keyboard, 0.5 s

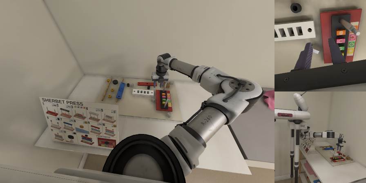R 157 535 506, 0 100 0, 100 0 2, 36. Base. Head 7 50. Camera 1462, 0 77 64, 100 0 0

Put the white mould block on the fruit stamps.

> a58 f19 w11 q39 z37
